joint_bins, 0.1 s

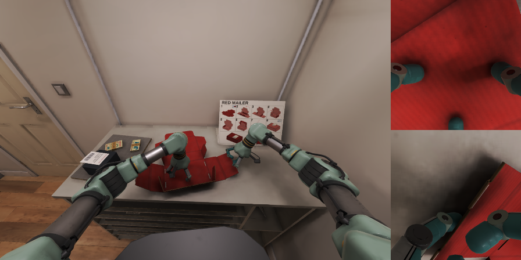R joints 60 38 -62 64 118 -97 -51, 568 -259 19, -5 40 -92, -13 91 40, 9, tips 0 0 147, 17 9 109, -16 9 109. L joints 60 11 -68 78 98 -119 18, 525 29 16, 0 0 -100, -13 99 0, 77, tips 0 49 146, 39 -23 145, -40 -23 145. Torso joints 435. Base. Camera 109 -10 634, 79 -7 -61, -9 -100 0

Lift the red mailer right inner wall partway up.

131 131 127 143 124 129 140 17 128 128 128 128 128 128 128 128 128 128 128 128 128 128 128 128 155 128 128 128 128 128 128 128 128 128 128 128 128 128
